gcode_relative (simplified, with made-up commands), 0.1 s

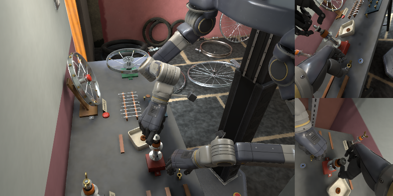R 455 43 980, -1 0 -100, 87 50 0, 21, tips 16 22 106, 17 72 108, 6 44 72, -10 40 62, -22 40 56. L 399 140 867, 1 -3 -100, -49 87 -3, 26, tips 15 -26 124, 21 -67 125, 4 -67 126, -13 -68 122, -27 -70 109. Base. Camera 749 489 1617, -39 -66 -64, -86 51 0

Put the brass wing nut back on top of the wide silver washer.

T1 G91 G1 X0.0 Y0.0 Z0.0 A0.0 B0.0 C0.0 S20.9
T1 M100 (ring) 0.1 -0.1 2.0
T2 G91 G1 X0.0 Y0.0 Z0.0 A0.0 B0.0 C0.0 S26.1
